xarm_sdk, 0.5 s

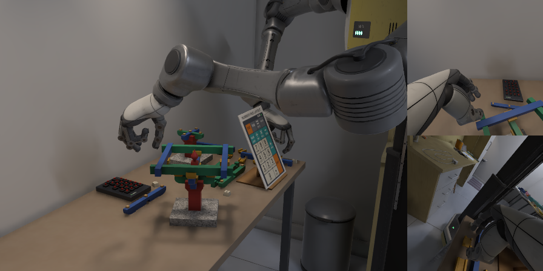R 141 -424 829, 0 0 -100, -63 77 0, 40, tips 14 23 134, 25 79 136, 7 79 136, -11 43 71. L 674 -69 1008, -14 -36 -92, -96 29 4, 25, tips 15 -30 134, 26 -71 136, 7 -72 136, -11 -43 71. Base. Camera 797 794 1288, -28 -92 -29, -96 29 0
right.set_servo_cartesian([140.9, -423.6, 828.9, 180.0, 0.3, -140.8])
right.set_gripper_position(328)
right.move_thumb(14.0, 22.9, 134.1)
right.move_index(25.4, 79.0, 135.6)
right.move_middle(7.1, 79.3, 135.5)
right.move_ring(-10.9, 43.5, 71.4)
left.set_servo_cartesian([673.5, -69.4, 1007.6, 177.8, -22.4, -106.2])
left.set_gripper_position(206)
left.move_thumb(15.2, -30.0, 134.3)
left.move_index(26.0, -71.0, 135.7)
left.move_middle(7.0, -71.5, 135.5)
left.move_ring(-10.6, -43.1, 71.3)
base.move(0.0, 0.0, 0.0)

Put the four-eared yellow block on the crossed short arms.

right.set_servo_cartesian([137.9, -421.4, 816.5, 179.9, 0.3, -139.9])
right.set_gripper_position(327)
right.move_thumb(14.1, 22.7, 134.1)
right.move_index(25.4, 78.5, 135.6)
right.move_middle(7.1, 78.9, 135.5)
right.move_ring(-10.9, 43.3, 71.2)
left.set_servo_cartesian([674.1, -69.6, 1007.2, 177.8, -22.4, -106.2])
left.set_gripper_position(209)
left.move_thumb(14.7, -29.3, 134.4)
left.move_index(25.9, -71.1, 135.7)
left.move_middle(7.0, -71.6, 135.5)
left.move_ring(-10.6, -43.1, 71.4)
base.move(0.2, 0.2, 0.0)
